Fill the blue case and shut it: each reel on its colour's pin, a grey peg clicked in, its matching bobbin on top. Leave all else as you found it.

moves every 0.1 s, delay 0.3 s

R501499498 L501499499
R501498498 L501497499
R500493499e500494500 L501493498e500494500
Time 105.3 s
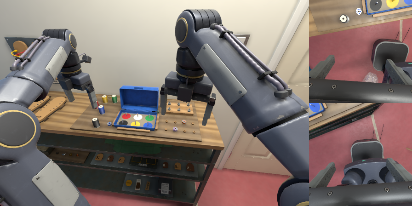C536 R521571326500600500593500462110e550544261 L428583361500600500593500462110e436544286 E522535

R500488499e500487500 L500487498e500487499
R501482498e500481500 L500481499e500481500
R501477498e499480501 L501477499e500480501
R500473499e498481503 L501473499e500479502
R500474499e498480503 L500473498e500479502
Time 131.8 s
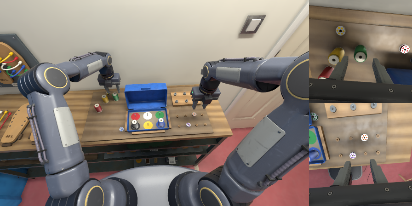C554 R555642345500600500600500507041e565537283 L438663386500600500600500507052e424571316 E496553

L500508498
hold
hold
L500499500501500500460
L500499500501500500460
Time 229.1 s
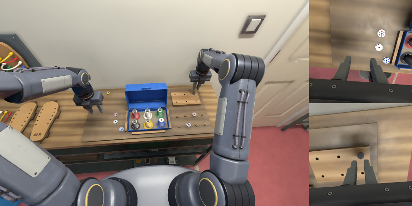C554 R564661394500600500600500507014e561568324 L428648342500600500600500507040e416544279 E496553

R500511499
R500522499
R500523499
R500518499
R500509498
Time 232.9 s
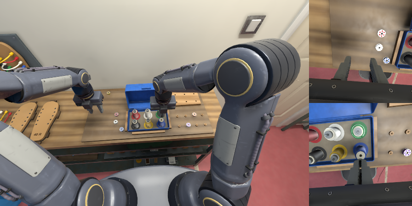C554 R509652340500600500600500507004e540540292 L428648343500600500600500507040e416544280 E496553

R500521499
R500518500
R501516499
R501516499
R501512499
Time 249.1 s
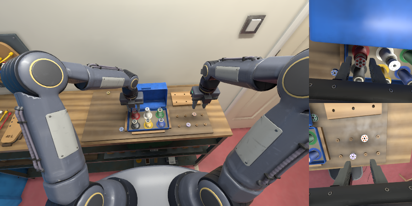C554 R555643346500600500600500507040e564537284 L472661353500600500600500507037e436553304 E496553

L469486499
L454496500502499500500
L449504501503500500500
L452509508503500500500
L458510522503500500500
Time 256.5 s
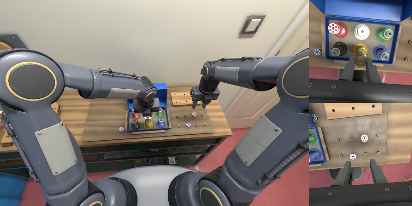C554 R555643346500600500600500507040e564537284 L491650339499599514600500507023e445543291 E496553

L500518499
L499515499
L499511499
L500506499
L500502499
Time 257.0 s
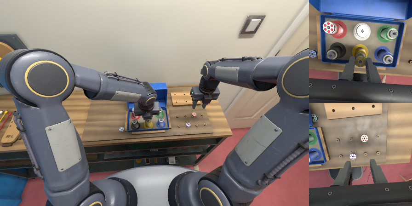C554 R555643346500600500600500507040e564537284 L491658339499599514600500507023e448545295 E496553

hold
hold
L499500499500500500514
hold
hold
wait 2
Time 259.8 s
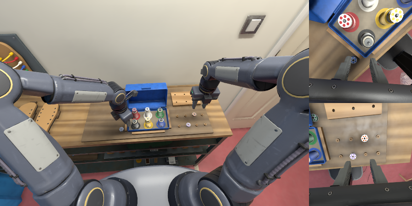C554 R555643346500600500600500507040e564537284 L463659334503600502564500423040e421547290 E496553

L492513498500508501500
L497506498
hold
L500499499500500500500
hold
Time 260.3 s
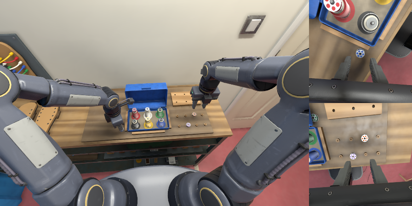C554 R555643346500600500600500507040e564537284 L454666332500600500541500409040e418550292 E496553

hold
L500512500
L500524500
L500526500
L500522499
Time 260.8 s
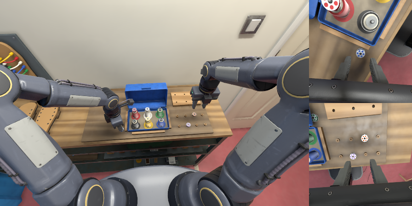C554 R555643346500600500600500507040e564537284 L454667332500600500541500409040e418551294 E496553

L500512499
L500503499
hold
L499499499500500500460
hold
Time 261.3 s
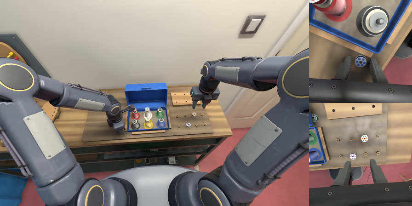C554 R555643346500600500600500507040e564537284 L454678332500600500541500409040e419556301 E496553

hold
hold
hold
hold
hold
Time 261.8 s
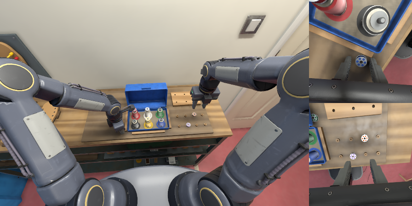C554 R555643346500600500600500507040e564537284 L454677332500600500541500409024e419556301 E496553

hold
L501488499
L502474499500499500500
L505461499500497500500
L509456500500494500500
L518460502500489500500
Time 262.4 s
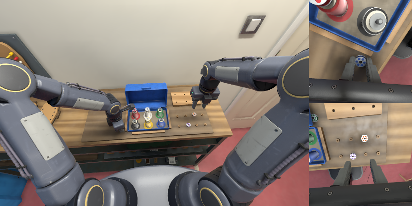C554 R555643346500600500600500507040e564537284 L454672332500600500541500409022e419553297 E496553

L525470503500484500500
L528482503500483500500
L529491503500482500500
L528496503500482500500
L527497503500482500500
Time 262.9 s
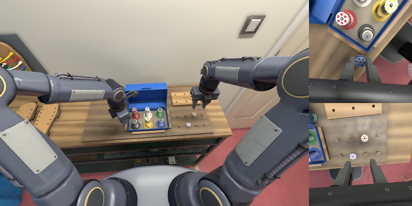C554 R555643346500600500600500507040e564537284 L463654334500600500558500419022e421546289 E496553

L528497502500482499500
L528496503500482499500
L528496503500483500500
L529496503500483500500
L528496503500482500500
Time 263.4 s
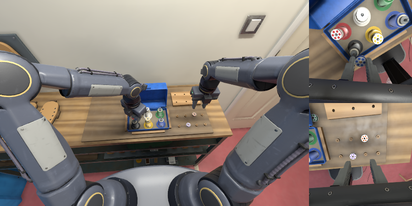C554 R555643346500600500600500507040e564537284 L480652336500600500584500446022e433546294 E496553

L528497503500481500500e519504508
L528497503501482499500e519504508
L528496503501483499500
L527496502500483500500
L526497502500483500500
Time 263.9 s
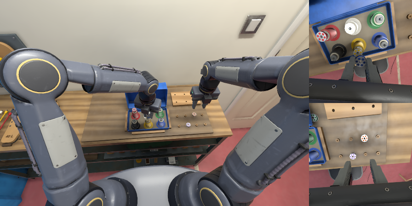C554 R555643346500600500600500507040e564537284 L494651338500600500597500474022e442547298 E496553

L522500502500486500500
L516502501500489500500
L508502500
hold
hold
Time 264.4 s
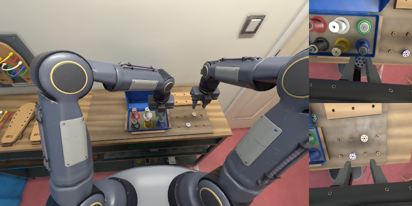C554 R555643346500600500600500507040e564537284 L508650340500600500600500504022e454549300 E496553

hold
hold
L499508499
L498516499
L498519500
L499517500
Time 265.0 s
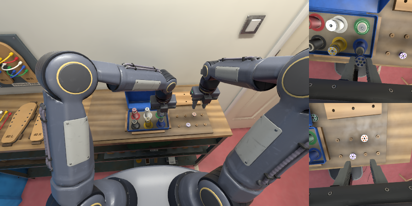C554 R555643346500600500600500507040e564537284 L509650340500600500600500507022e456550301 E496553

L499515499
L499512498
L499506499
L500501499
L500500499
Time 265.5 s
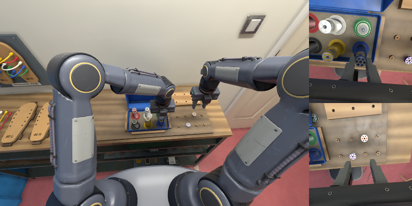C554 R555643346500600500600500507040e564537284 L509660340500600500600500507022e459553304 E496553

hold
L500500499500499500515
hold
L499500499
L499500499
L499497499
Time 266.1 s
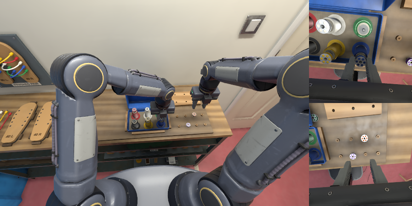C554 R555643346500600500600500507040e564537284 L509661340500600500600500507024e459553305 E496553

L500486499
L499473501500500500529
L492462509
L485458520
L479464530
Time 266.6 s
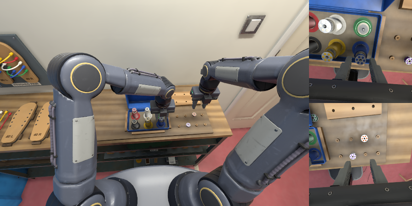C554 R555643346500600500600500507040e564537284 L509658340500600500600500507044e458553304 E496553

L476471536
L474473539
L473475540
L474482538501500500500
L477492533
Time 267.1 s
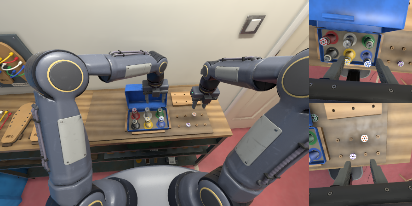C554 R555643346500600500600500507040e564537284 L498637357500600499600500507066e450550302 E496553

L487506518e496512512
L495516505
L500512499
hold
L500500498
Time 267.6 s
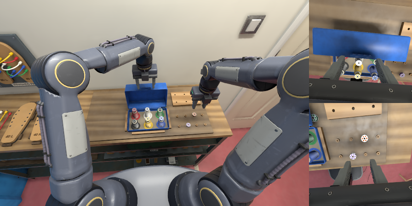C554 R555643346500600500600500507040e564537284 L489635371500600500600500507066e447555307 E496553

L500500498500500500460
L499500499500500500460
L500499499500500500460
hold
hold
L499500499500500500460
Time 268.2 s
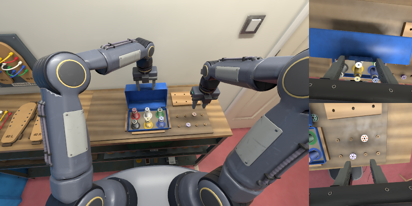C554 R555643346500600500600500507040e564537284 L489637371500600500600500507065e447556308 E496553

L500499497500500500490
L500498488501500500490
L501498477503500500490
L502499467505500500500
L502502461506500500500
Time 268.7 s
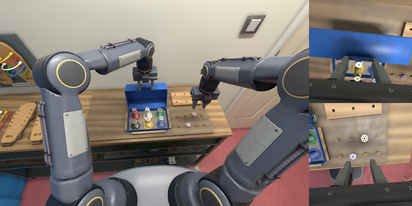C554 R555643346500600500600500507040e564537283 L489636369500600501600500507050e447554306 E496553

L502507460507500500500
L502512462507500501500
L502516463507500501500
L502520466507500501500
L502524468508500501500
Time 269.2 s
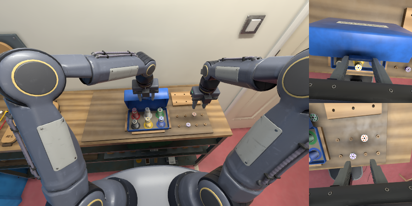C554 R555643346500600500600500507040e564537284 L490638352500599513600499507049e443545295 E496553

L501528471508500501500
L501531476508500501500
L501533479507500501500
L500529485506500501500
R498500501 L500524490504500501500e531504500
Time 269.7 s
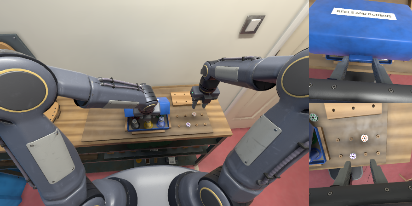C554 R555643347500600500600500507040e564537285 L492650335498596529600500507050e447539285 E496553

R493504508498500500500 L500512495502500500500e516503502
R485509518496500500500 L499504498
R478514528493500499500
R474517535491500499500
R472519538491500499500
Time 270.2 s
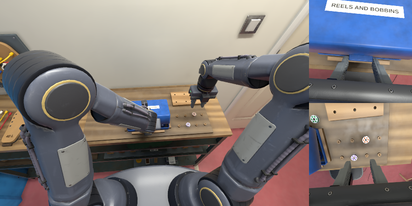C554 R553644349500600498600500507040e562538287 L492662329498592538600500507050e463540283 E496553

R472519537491500500500
R470519536491500500500
R468518533491500499500
R462519518491500499500
R458519501491500500500
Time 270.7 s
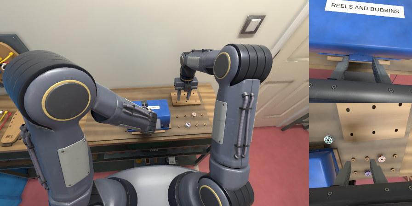C554 R538654369501598480600500507040e549553312 L492662328498593538600500507049e463540283 E496553

R462515492493500500500
R471510490495500500500
R484505493
hold
R500499499500500500500
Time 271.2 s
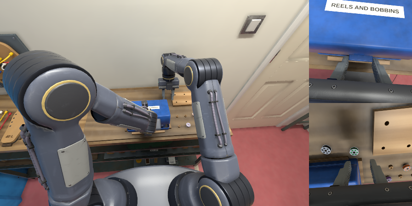C554 R518664374503593464600500507040e536573327 L492662328498593538600500507049e463540282 E496553

hold
hold
R500511499
R500523499
R500527499
R500522499
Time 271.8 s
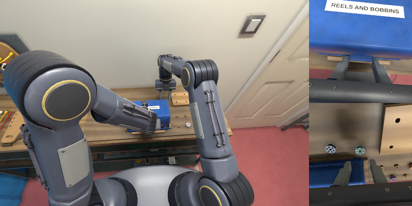C554 R516665373503593463600500507040e534574328 L492662328498593538600500507049e463540282 E496553

R500512499
R500504499
hold
R500499499500500500460
hold
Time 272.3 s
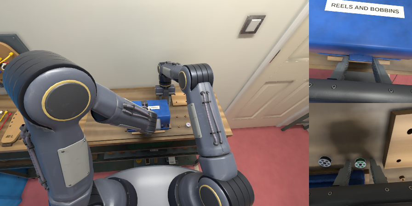C554 R516677373503593462600500507040e533580331 L492662328498593538600500507049e463540282 E496553

hold
hold
hold
hold
hold
hold
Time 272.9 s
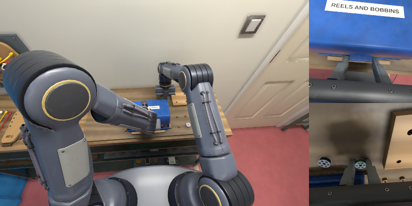C554 R516677373503593462600500507022e533580331 L492662328498593538600500507049e463540283 E496553

R502489502
R509479505
R525477507
R540481504
R540488486e518478490
R530495468
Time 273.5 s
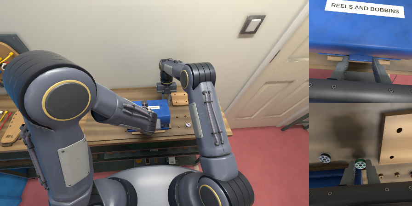C554 R521670375503593463600500507022e536578330 L492662328498593538600500507049e463540283 E496553

R519508463
R511520469
R504522483
R500517495
R499510499
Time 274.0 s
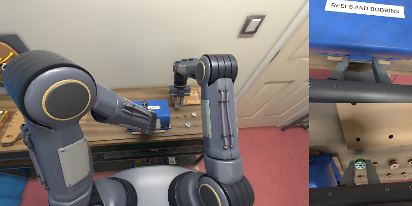C554 R536672362502593463600500507022e544567325 L492662329498593538600500507049e463540283 E496553

hold
hold
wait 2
R500499499500500500515
hold
hold
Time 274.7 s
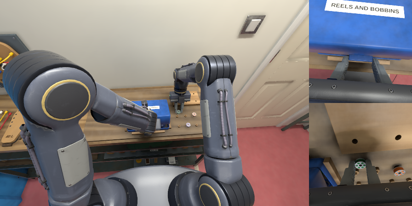C554 R536677361503593462600500507022e543569326 L492662328498593537600500507049e463540283 E496553

hold
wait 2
R499498499
R499490501501500500500
R498482507501500500503
R493483522503502500500
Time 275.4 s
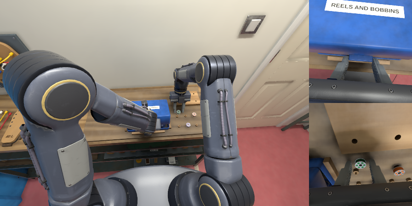C554 R536677361502593462600500507037e543569326 L492662328498593537600500507049e463540283 E496553

R485488536505504500500
R474492535507505500500
R464494525508506500500
R456494512508506500500
R452494501508505500500
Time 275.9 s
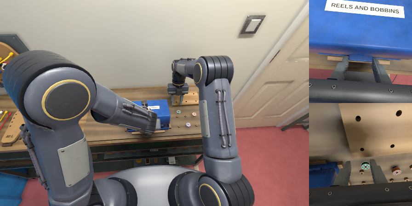C554 R532670372501595468600500503040e542570326 L492662328498593537600500507049e463540283 E496553

R452494495508504500500
R453494494507505500500
R463495495505504499500
R473497496504502500500
R486498498502501500500
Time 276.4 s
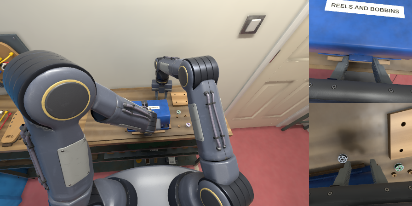C554 R507667376499598482600500493040e531569324 L492662328498593537600500507049e463540283 E496553

hold
R500499499
hold
R500501499
R500512499
R500523499
